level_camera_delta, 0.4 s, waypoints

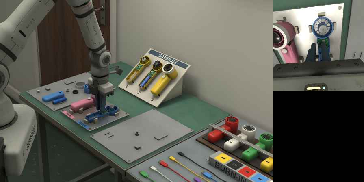R -123 903 1618, 0 100 0, 66 0 -75, 13. Base. Camera 942, 1 45 89, 100 -2 0

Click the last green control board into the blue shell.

R501495499500500500500 B500500500
